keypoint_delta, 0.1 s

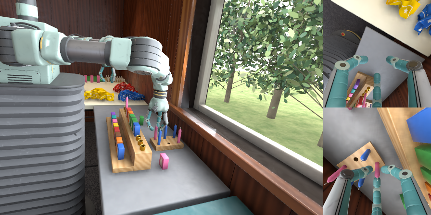R 13 344 798, 0 100 0, -75 0 66, 24, tips 0 -20 146, 17 10 146, -18 10 146. L -332 224 1245, 0 100 0, 20 0 98, 49, tips 0 33 146, 28 -17 147, -28 -17 147. Base. Camera 427, 3 29 96, 99 -11 0

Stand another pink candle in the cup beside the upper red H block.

R500500500496501503503501496t500504500i497498500m503498500 L500500500501500504499500495t500500500i500500500m500500500 B500500500
